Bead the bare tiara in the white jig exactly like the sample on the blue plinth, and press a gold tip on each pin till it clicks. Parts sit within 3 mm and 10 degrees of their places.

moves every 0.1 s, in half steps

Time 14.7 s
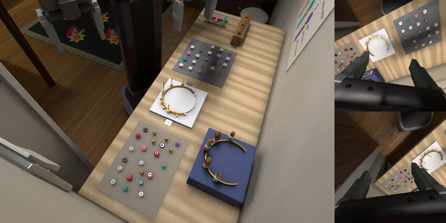C558 R448586353500600500587500550094e449468388 L519588379500600499587501549094e526476421

R501498503 L501498503
B500498504
B499492514
B497484527
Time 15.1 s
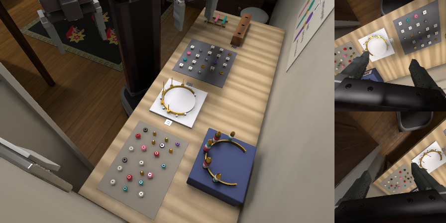C558 R449586351500600500585500552094e449469387 L520588379500600499586501551094e525476422

B496477540
B495471552
B495465561
B495461568
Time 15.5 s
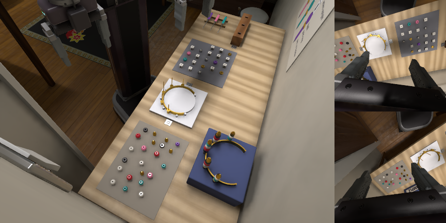C558 R454586343500600500577500563094e449469378 L520588380500600499578501563094e519476423

B495459573
B495458575
B495459573
B495460570
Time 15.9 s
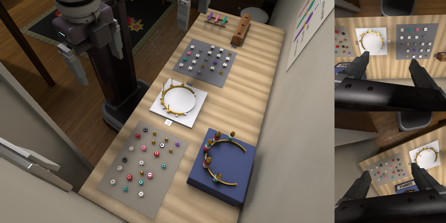C558 R465587330500600500559500581094e452469364 L520588382500600499560500580094e510476424

B495464563
B495470554
B496476543
B497483531
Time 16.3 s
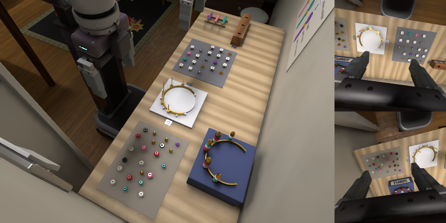C558 R473587324500600500547500588094e455468355 L520588384500600499548500588094e503476424

B499490517
hold
hold
hold
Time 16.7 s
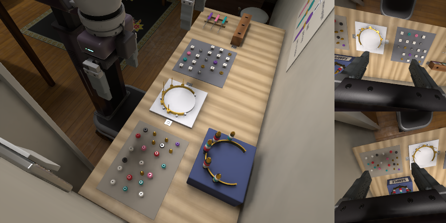C558 R475586323500600500544500590094e456468353 L520588384500600499545501589094e502476423

hold
hold
hold
hold
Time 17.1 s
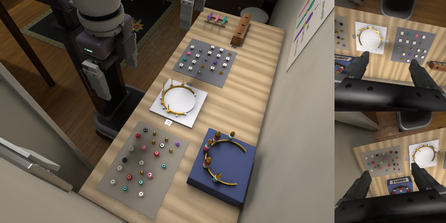C558 R475587323500600500544500590094e456469353 L520588384500600499545500589094e502476423

hold
R510508492 L504498515
R521520480 L511498527
R532540468 L517498539
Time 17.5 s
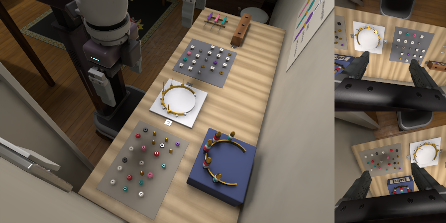C558 R478590320500600500545500590094e459471350 L522588388500600499545501589094e502476425

R540556459 L522498549
R543568459 L523500552
R540574459 L524500553
R538578463 L524498553
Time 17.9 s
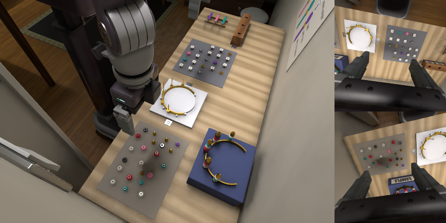C558 R487606310500600501545499590094e468484337 L527588398500600499545501589094e505473430

R535582466498500499460 L523498555
R533582467498500499460 L523498555
R532584468497500498460 L523498555
R530586470497500498469 L523498555
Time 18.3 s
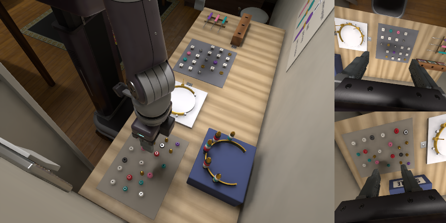C558 R493622304500600501544499590049e476501327 L532588408500600499545501589094e508472436

R526586472 L523498555
R524586475 L523500555
R522580479 L523500552
R515564486 L519498542
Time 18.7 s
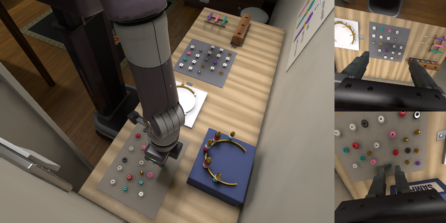C558 R499643298500600501544499590025e481521322 L538588420500600499545501589094e511470442

R508544491 L513498531
R503520495 L506498519
R500504500 L502498508500500500500
hold
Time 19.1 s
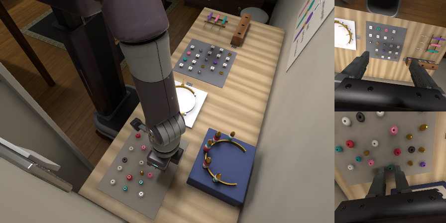C558 R500648297500600500544500590025e482527321 L539588423500600499545501589094e512470445

L499500502
hold
hold
L498498503
R499496504
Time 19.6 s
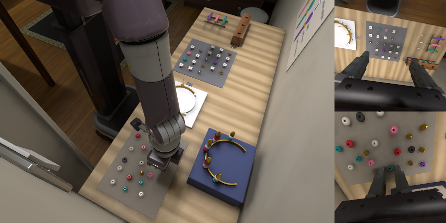C558 R500648297500600500544500590025e482527321 L539588423500600499545501589094e512470444

L499498504
hold
R499498502
hold
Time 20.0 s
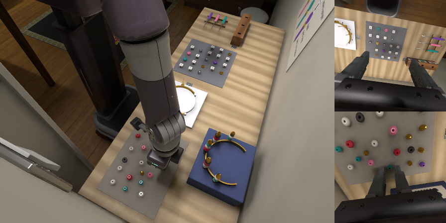C558 R500648297500600500544500590025e482527321 L539588424500600499545501589094e512470445

R497504501
R498516499
R498526499
R500528500
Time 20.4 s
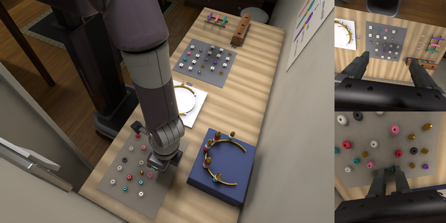C558 R500652296500600500544500590025e482530321 L539588424500600499545501589094e512470445

R500522500
R499514502
R499504502
hold
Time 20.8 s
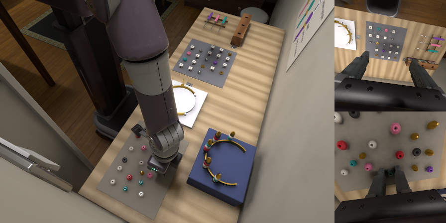C558 R500655296500600500544500590025e482534320 L539588424500600499545501589094e512470445

R501498503500500500484
hold
R499498502
hold
R498494503
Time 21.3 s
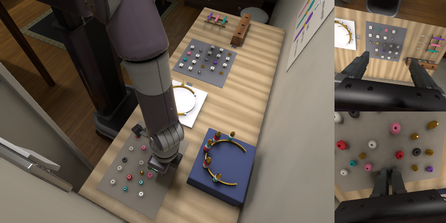C558 R500655296500600500544500590014e482534320 L539588424500600499545501589094e512470445

R498480503
R499466504
R503464517
R508470537
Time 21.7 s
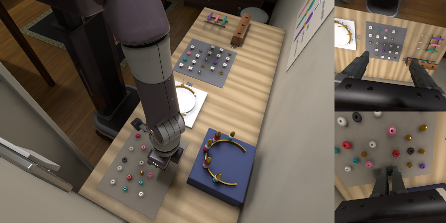C558 R500650298500600500544500590014e482528321 L539588424500600499545500589094e512470445

R514472565
R519472588
R522474602
R524476606
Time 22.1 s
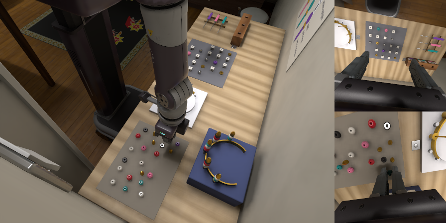C558 R505643318500600499545501590014e489520330 L539588424500600499545500589094e512470445

R524478606
R523480608
R523482608
R523482608
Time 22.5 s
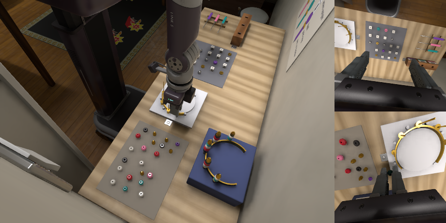C558 R510639341500600500545500590014e497514345 L539588424500600499545500589094e512470445

R525484609
R524488606e525488587 Le501500498
R524490606e514494592 Le502500497
R523492601e510496587
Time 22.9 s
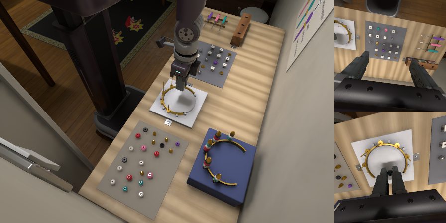C558 R515637364500600500545500590014e503510364 L539588424500600499545500589094e512470444

R518498580e510502570
R515500556e508506549
R510500528e504504527
R503500509e499502509
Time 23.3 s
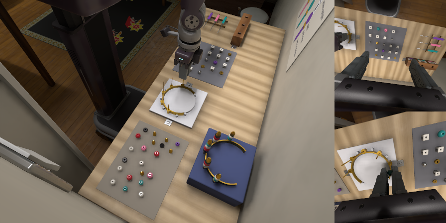C558 R517637374500600500545500590014e505511375 L540588424500600499545501589094e512470444

Re499502502
hold
hold
R498506499
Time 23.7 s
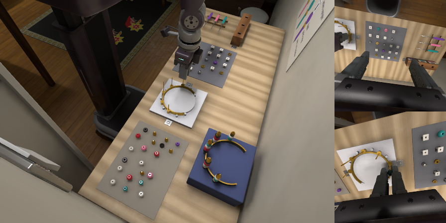C558 R517637374500600500545500590014e505511375 L539588424500600499545501589094e512470444

R498512499
R498512499
R498510499
R500508500
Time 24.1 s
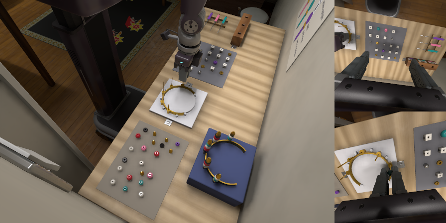C558 R517640374500600500544500590014e506513374 L539588424500600499545501589094e512470445

R499506502
R499506502
R497506501e496508502 Le501500498
Re496504502
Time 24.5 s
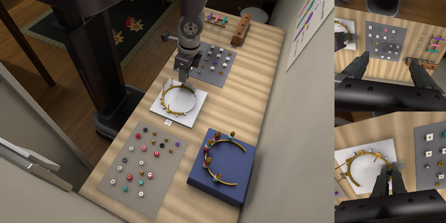C558 R517642374500600500544500590014e506515374 L539588424500600499545501589094e512470444

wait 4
L497498501
hold
R498500499
hold
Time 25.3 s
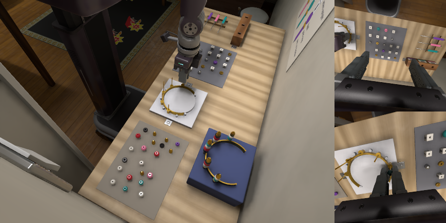C558 R517642373500600500544500590014e506515374 L539588424500600499545501589094e512470444

hold
R497498501
R497500501
R497512501e496514502 Le501500498
R497524501e496526502 Le502500497
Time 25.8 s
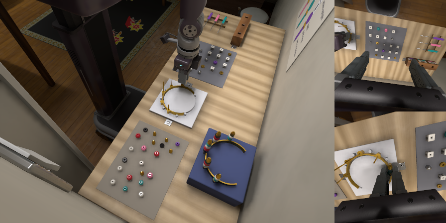C558 R517644374500600500545500590014e505517374 L539588424500600499545501589094e512470444

R500528500e502528501
R500526500500498500510e499528502 Le500502500
R499514502498498499508
R497502501498500499500
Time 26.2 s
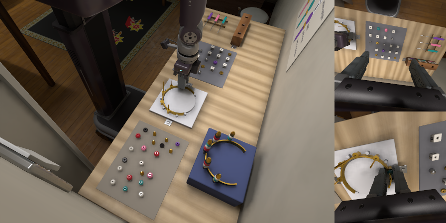C558 R517649374500600500544500590022e505522375 L539588424500600499545501589094e512470444

hold
R500496500
R499480502
R497460501
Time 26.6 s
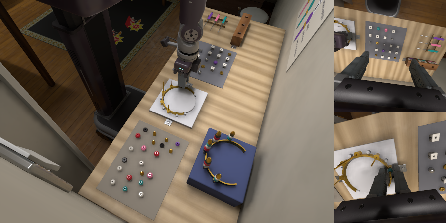C558 R517646374500600500544500590022e505521375 L539588424500600499545501589094e512470444

R497446501
R495444497
R483456479
R469470457
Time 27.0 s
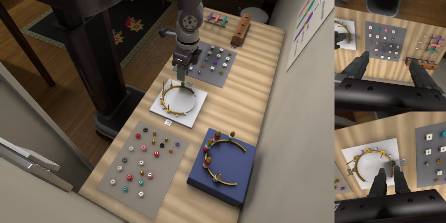C558 R515635370500600500544500590022e501510374 L539588424500600499545501589094e512470444

R455482435
R445492421e460492434 Le501500498
R440500415e445502431 Le502500497
R440502415500500500504e444506433 Le502500497
